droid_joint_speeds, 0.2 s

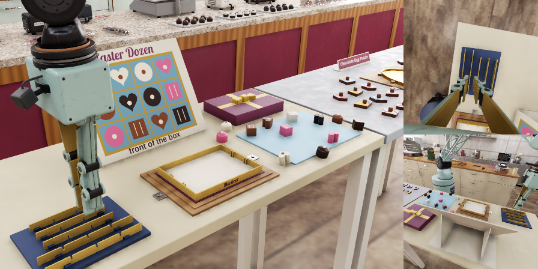R joints 23 45 78 -1 58 -25, 860 -362 98, -2 0 -100, 3 -100 0, 16. Torso joints 41. Base. Camera 1097 242 503, -57 -71 -42, -78 63 0

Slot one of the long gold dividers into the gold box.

[-0.04, 0.12, -0.03, 0.00, -0.09, 0.04, 0.91, 0.000, 0.000, 0.000, 0.00]
